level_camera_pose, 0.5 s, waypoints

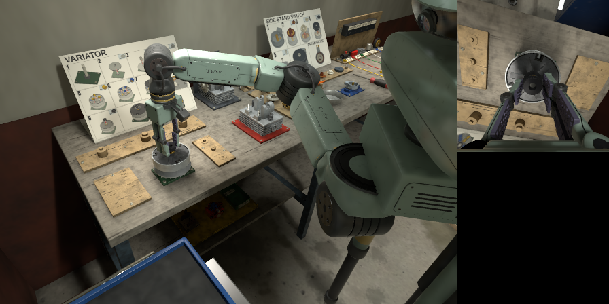R -161 504 675, 0 100 0, -64 0 -77, 37. Base. Camera 1449, 1 62 79, 100 -2 0
R460626419500600500436500423037 B500500500

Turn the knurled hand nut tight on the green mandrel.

R460626419500600500495500400020
